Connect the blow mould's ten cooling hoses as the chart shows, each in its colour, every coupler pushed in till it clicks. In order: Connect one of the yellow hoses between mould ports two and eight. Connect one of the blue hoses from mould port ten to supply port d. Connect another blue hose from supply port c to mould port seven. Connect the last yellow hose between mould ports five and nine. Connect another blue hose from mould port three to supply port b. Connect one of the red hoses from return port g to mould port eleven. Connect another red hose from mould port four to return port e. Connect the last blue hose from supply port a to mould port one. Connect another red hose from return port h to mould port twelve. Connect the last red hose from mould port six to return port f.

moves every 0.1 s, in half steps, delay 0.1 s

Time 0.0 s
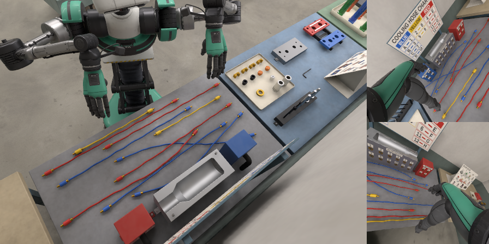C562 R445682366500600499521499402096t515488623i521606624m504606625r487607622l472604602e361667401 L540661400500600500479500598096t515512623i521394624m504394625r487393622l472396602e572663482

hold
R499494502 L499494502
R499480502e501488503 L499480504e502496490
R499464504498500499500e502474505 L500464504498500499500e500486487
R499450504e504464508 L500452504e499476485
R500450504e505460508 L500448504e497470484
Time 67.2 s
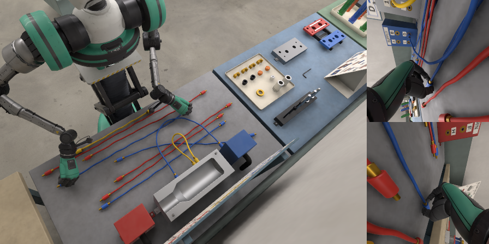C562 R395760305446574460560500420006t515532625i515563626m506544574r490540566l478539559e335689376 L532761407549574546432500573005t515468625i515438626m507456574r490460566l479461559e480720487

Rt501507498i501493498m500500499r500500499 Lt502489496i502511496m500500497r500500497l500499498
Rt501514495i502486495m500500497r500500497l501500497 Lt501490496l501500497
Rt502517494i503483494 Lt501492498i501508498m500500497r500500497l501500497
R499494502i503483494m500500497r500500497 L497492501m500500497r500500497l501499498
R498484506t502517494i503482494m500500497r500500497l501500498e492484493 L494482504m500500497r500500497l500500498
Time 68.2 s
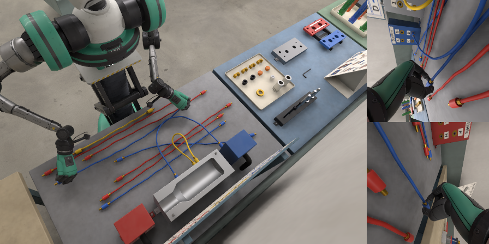C562 R396751305448574458562500422004t515534624i515561625m506544568r490540559l479540554e332683374 L528751411546574550431494572005t515467625i516439626m507456567r491460559l479460553e479720489

R538458473503480503500 L477458538524500522500t501488496i502512496m500500497l500499498
R542460484507476509500m500500497l500501498 L494462528525510520500t501486496i502513496m500499498r499499499
R543464499510474514500 L513470517522520515500t501484495i502515495r499499499l500499499
R546468515513474517500m500501498r499501499l500501499 L530476507519526511500t502483495i503517494
R545470523516474521500 L540478502518532509500t501489497i502512496m500500499r500499499
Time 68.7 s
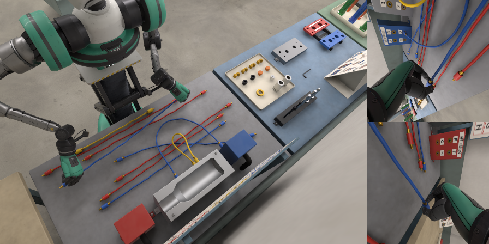C562 R406741302451573452576510436004t515534624i515561625m506544564r490541557l478541551e334676365 L526741419539570560441469575004t515466624i515439625m507455563r490459557l478459551e481720488

R546470526517474523500 L543478499516534508500t501491498i502510497r500499499
R546470526517472523500r500502499 L543478499514534507500t501489497i501512496
R548472526515472523500 L542478496514534509500t501487495i502514495r500499499
R548472526514474520500 L542478496512534509500t501485495i502515495
R556474527512474513500 L544478495504534506500t501483494i503517494
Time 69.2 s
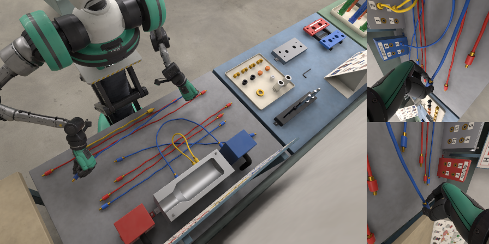C562 R418733308448568449585534459004t515534624i515561625m506545563r490543556l478542551e340678357 L538736418551565555469454583004t515466624i515439625m507455562r490457556l478458551e491719488

R564476530509474505500 L545476493494534504500
R573480533503476497500 L546476491484532503500
R579480534499476491500 L544474491478530502500
R581480534499476487500 L545474489476530502500
R583482535499476485500 L547474488474530501500
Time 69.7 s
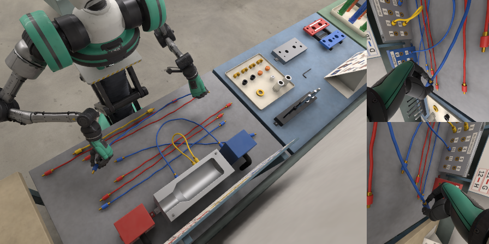C562 R437727317460570441591536481004t515534624i515561625m506545563r490543555l478542551e350690355 L550730415562572532496463593004t515466624i516439625m507455562r490457556l478458551e498716494

R583482535499476487500 L547474488473530503500
R582482532499476487500 L547476488473530503500
R582482532500476487500 L549476488474530501500
R582484532501476485500 L549476488474530501500
R584486533499476485500 L543480486476528502500
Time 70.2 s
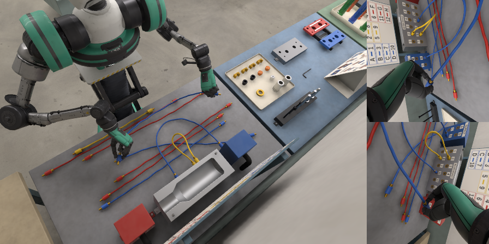C562 R460723326482573434597525501004t515534624i515561625m506545563r490543555l478542551e363699354 L563723411565576497522485596004t515466624i516439625m507455562r490457556l478458551e501711502

R586488532499476487500 L538484484478528502500
R592496528502476490500 L525490477484526503500t502486496i502515495
R599502526503476491500 L514500473491524501500t502488497i502513496
R604508524503476491500 L504508467496522500500t502490497i502511496
R605512522503476491500 L498512465500522500500t501493498i501508498
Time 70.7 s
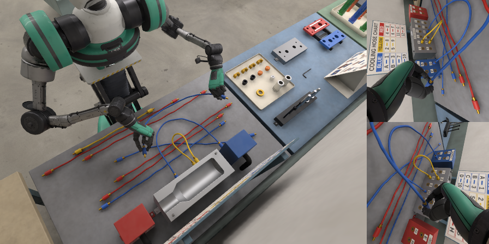C562 R485721334504574433596516522004t515534624i515561625m506545563r490543555l478542551e379705353 L571721404560575471544499590004t515466624i516439625m507455562r490457556l478458551e507707503

R607514522503476491500 L494512464500522500500
R607514522503476491500 L494512464500522500500i501507498m500500501
R607512522503476491500 L496512464499520502500
R605514522503476491500 L496512464500520500500
R606514520503476491500 L496512464500522500500
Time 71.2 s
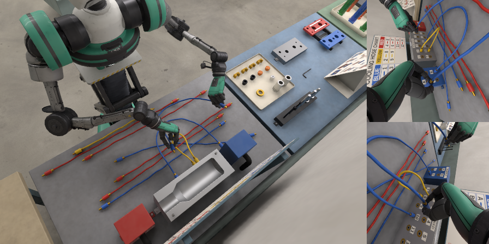C562 R514724340522575438590508543004t515534624i515561625m506545563r490543555l478542551e400707354 L569724394553575460560500580005t515467624i516439625m507455563r490457556l478458551e515706499

R606514520505478491500 L496512464500522500500
R598520517505480491500 L501518462499520502500e520504463
R585528512503482491500 L507528458499518502500
R559544501502486494500 L518546451500516500500
R538558490501492496500 L531562445500512500500t501492498i501509497
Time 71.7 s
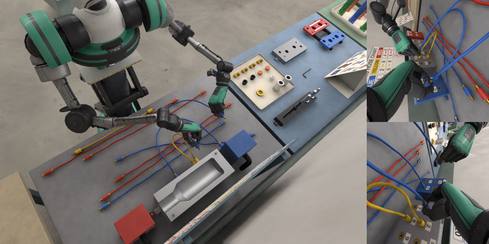C562 R540730345538575445581502558004t515534624i515561625m506545563r490543555l478542551e419703356 L570730383545575451574500567005t515467624i516439625m507455563r490457556l478458551e522706490

R521568484 L536572443498510499500t501490497i501511496
R513570483 L538576444498508499500t502488496i502512496
R509562482 L533568452500506500500t502486496i502513496
R509550482 L527552463500504500500t502484495i503515495
R505534487 L517534478t502483494i503517494
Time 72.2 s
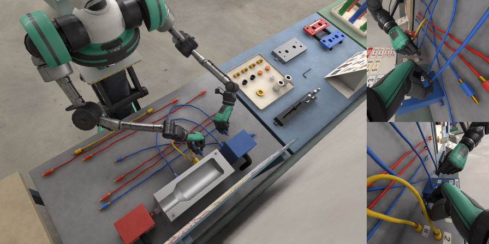C562 R546746341540574446580501560004t515534624i515561625m506545563r490543555l478542551e425703359 L578749369540575447579500561004t515467624i516439625m507455563r490457556l478458551e526708472

R503518492 L508518490
R501508496 Lt502486496i502514495m500500499
L501500498t501492498i500509497
Lt501494498i500507497
L500500500t501493498i500507498
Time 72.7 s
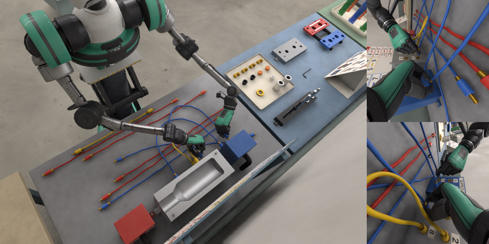C562 R546750340540574446580501560004t515534624i515561625m506545563r490543555l478542551e427702360 L580752367540575447580500561005t515467624i516439625m507455562r490457556l478458551e527707466

Lm500500501
R501500496502500501500 L501500496502498501500
R502500494504498501500 L502500490504496501500
R505498491504498501500 L503502486505496504500
R506498489504498501500 L506502485507494505500
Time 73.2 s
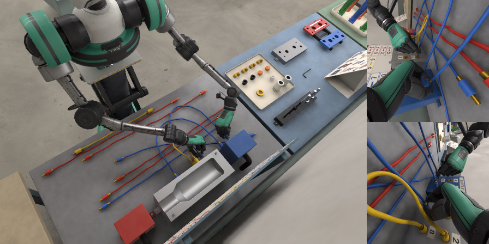C562 R547750339539576448580500560004t515534624i515561625m506545563r490543555l478542551e427701360 L580752366541576449578500562005t515467624i515439625m507455563r490457556l478458551e527707465

R509498488 L506500485
R509500488 L507498488
R505498491 L505496491
R502498494 L504494495
R502498494 Lt501490497i501509497
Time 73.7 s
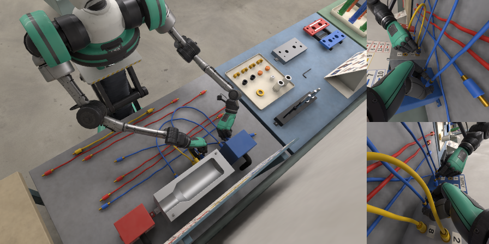C562 R548750337539577449579500561004t515534624i515561625m506545563r490543555l478542551e430699359 L582752363540578452577500564005t515467624i515439625m507455563r490457556l478458551e528706461

L503498497t501488497i502511497
Lt501487496i502512496
Lt501485495i502514495
Lt501484494i502516494
hold
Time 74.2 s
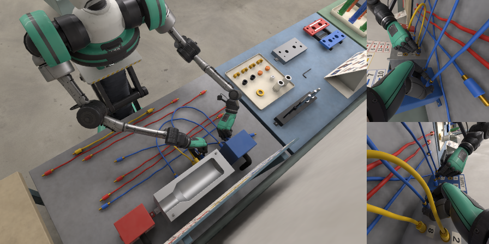C562 R549750337539577449579500561004t515534624i516561625m506545563r490543555l478542551e430699359 L582752363540578452577500564004t515467624i516439625m507455563r490457556l478458551e528706461

Lt502483494i503516494
hold
hold
hold
hold
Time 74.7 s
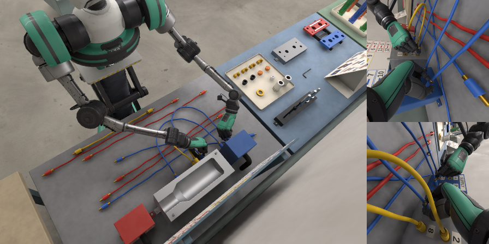C562 R549750337539577449579500561004t515534624i516561625m506545563r490543555l478542551e430699359 L582752363540578452577500564004t515467624i516440625m507455563r490457556l478458551e528706461

hold
hold
hold
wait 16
L501498496
R502498494t504526489i505474488r500500501 L501496496t502474490i504525489
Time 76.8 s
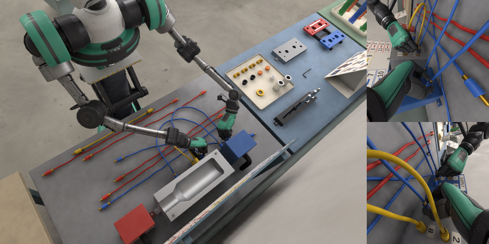C562 R549750337539576449579500561004t514534624i516561625m506545563r490543555l478542551e430699359 L582752363540578452577500564004t515467624i516440625m507455563r490457556l478458551e528706461

R502498488t505534484i507467483 L505496491t504467485i506532484
R504496482t505535483i507466482 L510496489t504466484i506532483
R506496477 L512496485
R506498472r500500499 L513496483i507532483
R505498468 L516496480
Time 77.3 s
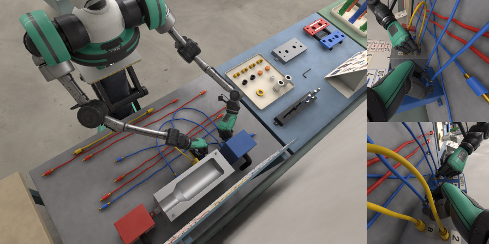C562 R549749336539577449579500561003t515535624i516560625m506545563r490543556l478542551e431697359 L583752362540578452577500563003t516466624i516440625m507455563r490457556l478458551e529705459

R507498464 L518496479
R509500463 L520496480
R509500465 L518498481
Re506484489
hold
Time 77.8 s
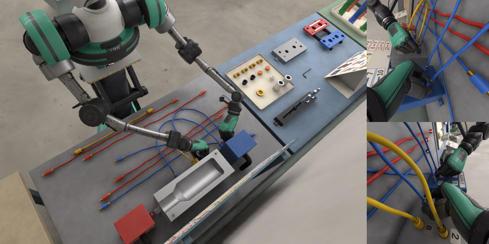C562 R550749334540577450579500562002t519537623i516562626m506545563r490543556l478542551e434696359 L584752360539579452578500563003t518466624i516440625m507455563r490457556l478458551e530703456

R502502484 L510498491
R502504494 L503500499
R501504503 L497500503
R500504506 L494500504
R500502506 Lt503465483
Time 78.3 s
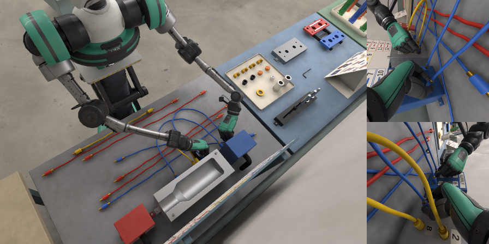C562 R550749334539577449579500561002t518536624i516562626m506545563r490543556l478542551e433695358 L584752361540578452578499563004t517466624i516441625m507455563r490457556l478458551e530704458

L497500503
hold
hold
Rt502526489i505472488 Lt503473489i505525489
Rt501509497i502490497 Lt501491497i502509497
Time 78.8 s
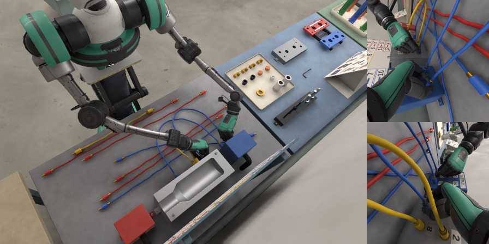C562 R550749334539576449579500561003t517536624i516562626m506545563r490543556l478542551e432696358 L583752361540578452577500564004t517466624i516440625m507455563r490457556l478458551e529705459

Rt500499500i500501500 L497500503t500501500i500499500
Rt500499500i499501500 Lt500501500i500499500
Rt500499500i499502500 Lt501501500i500499500
R499500502t501499500i500502500 Lt501502500i500498500
Rt501495500i500506500m500500502r500499501l500499501 Lt500506500i500495500m500500502r500501501l500501501
Rt500494500i500504500m500501504r500499502 Lt499506500i500494500m500499504r500501502l501502503
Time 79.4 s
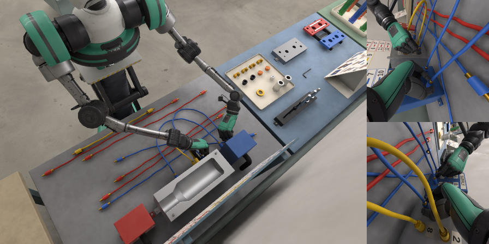C562 R550750335539576449579500561009t516531624i515564626m506545563r490543556l478542551e432696359 L583752362540578452577500564009t517470624i516437625m507455563r490457556l478458551e529705459

Rt499494500i500502500m500499505r500498506l501498505 Lt499504500i500496500m499500505r500502506l501502505
Rt499498500m500498507r500499504l501499504 Lt499501500i500499500m499500506r500501504
Rm500498506r500497504l501498504 Lm499501505
Rm500500505r500498503l500500504 L498498499m500500503r500502503l500500502e512492509
Rt499500500m500500502r500499503l500500504 Li499501500m500500502r500502503e527480519
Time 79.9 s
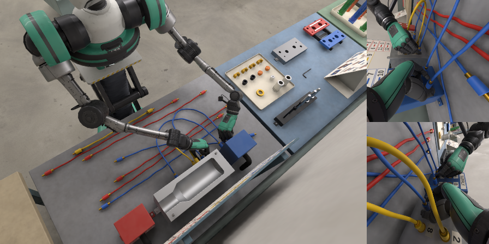C562 R550750335539576449579500561015t516526624i515568626m506543572r490540562l479539556e432696358 L583752361540578452577500564016t516474624i516432625m506456571r490459561l479461556e529705459

Rm500500502r500500502 L500500500m500500502r500501503l500500502e534470523
Rr500500502 L498500499l500500502e533468521
Rr500501502 Lr500499501e532468518
L498500499499502502500m500500501r500499501e529468513
Lr500499501l501500501e528466510
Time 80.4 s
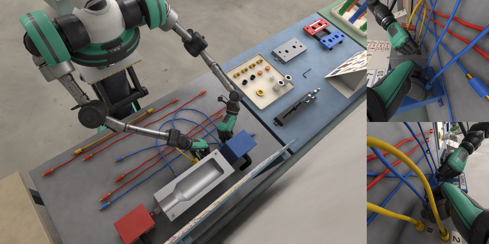C562 R550750335539576449579500561014t515526624i515568626m506543574r490540565l478539559e432696358 L583752361541578452577499564015t516474624i515432625m506456573r490460565l478461559e536698464

Lm500501501e525466507
R497494503 L496496505r500500501
R495484507 L493494508m500500501e510486514
R491470514 L489488513
R485454518e475502480 L485480518
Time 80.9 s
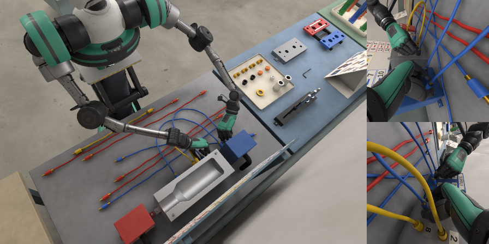C562 R550748336539576449579500561014t515526624i515568626m506543574r490540566l478539559e431697358 L582751362540578452577500563015t516474624i515432625m506457574r490460566l479461560e542691467

R479444522500502500500 L480478525
R476440525 L478476526500498500500
R460450521500508500500 L467472526500492500500
R441462516500516500500 L454468526500484500500
R419476511499526502500 L439466527500476500500
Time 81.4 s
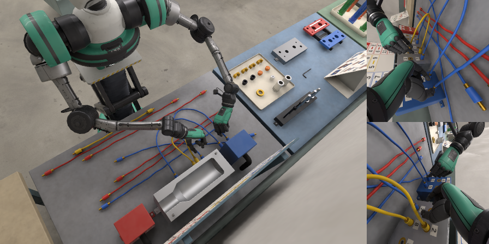C562 R542734341537576447582500558014t515526624i515568626m506543574r490540566l478539559e423698353 L576745369542578453575499567015t516474624i515432625m506456574r490460566l479461560e543687478

R404486507499532502500 L426462526500472500500e502462558
R396492504500534500500 L421460524500468500500e494480551
R394494504500534500500 L419460523500466500500e487496542
R393496501499536504500 L421464522500466500500e480514531
R393496501498538506500 L426466522499466497500
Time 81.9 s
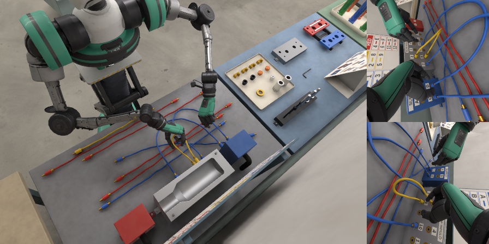C562 R516731342522576439594500533014t515526624i515568626m506543574r490540566l478539559e402708355 L557735376554577467554499584015t516474624i515432625m506456574r490460566l479461560e543680492

R395504502499538508500 L427480524499464497500
R397512502502536511500 L428496522499462497500
R399518501503536516500 L430510523501462498500
R400520499504538518500 L430518521501464498500
R400522499504538518500 L430522521501464498500
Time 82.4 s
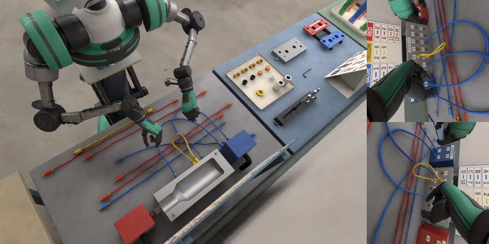C562 R487733342494578437600508501014t515526624i515568626m506543574r490540566l478539559e386711360 L538733382563576485525499597015t516474624i515432625m506456574r490460566l479461560e533692495

R399522501506536519500 L430524521501464498500
R400524499505536521500 L430524523501462498500
R400524499503536520500 L428524522501464498500
R400524499503536520500 L428524520503464499500
R400522499506536519500 L430524521503464499500
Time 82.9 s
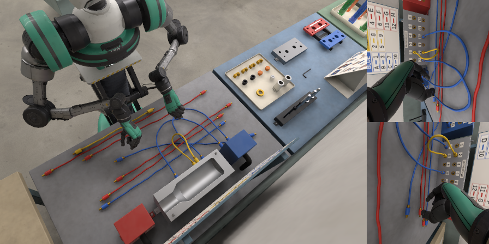C562 R460739342464577447592523470014t515526624i515568626m506543574r490540566l478539559e374711364 L520739388565576505493500600015t516474624i515432625m506456574r490460566l479461560e515710491

R401524497506536519500 L428524522501464498500
R401524497504536518500 L428524522501464498500e429532472
R401524497504536518500 L430522521501466498500
R403524498501534515500 L435520521503468499500
R408524500495530507500 L440522518502472501500
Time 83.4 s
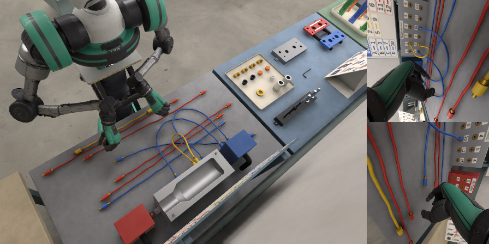C562 R433744342439571466574537444014t515526624i515568626m506543574r490540566l478539559e362709368 L501744395561575525462500592015t516474624i515432625m506456574r490460566l479461560e496719484

R418524502487524495500e430456510 L447522517500478500500e436510489
R427522501480518486500 L451522516501482498500
R433520503475516480500 L454522515501486498500e465504491
R437518504474514478500 L459522513500486500500e489502483
R441518504474512478500 L464520512502488501500e499504478
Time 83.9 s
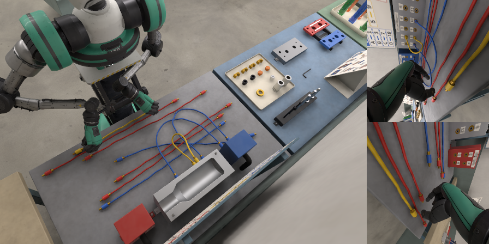C562 R413750342440573467564520426014t515526624i515568626m506543574r490540566l478539559e344697371 L487750399556574536446500584015t516474624i515432625m506456574r490460566l479461560e482722480

R452516504477510481500 L468516512502490501500e503504480
R465512502483508487500 L476512508500494500500e504504484
R478506501492504493500 L488506504500496500500e503500491
Le502500494
L500500500
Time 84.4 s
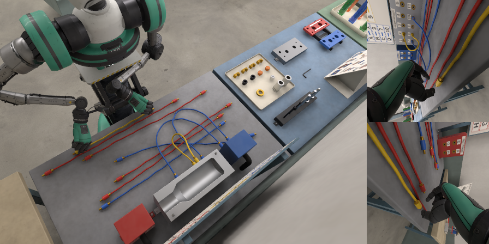C562 R403753342447575460560500420014t515526624i515568626m506543574r490540566l478539559e335685371 L481753402554574540440500580015t516474624i515432625m506456574r490460566l479461560e482723476

hold
R500500500
R501506503 L497504501
R502514507497500501500 L491514501499500502500e506500496
R500520511 L489520502e508500495
R497522514 L491524501
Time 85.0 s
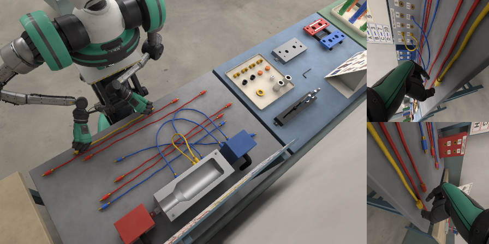C562 R403755343447575460560500420014t515526624i515568626m506543574r490540566l478539559e335686372 L480754402554574540440500580015t516474624i515432625m506456574r490460566l479461560e482723476

R496520511 L493526502500502500500
R495516509 L492522504
R495514507 L496518505
R497512503 L496514505e507500498
R499508502 L499510504e510500495
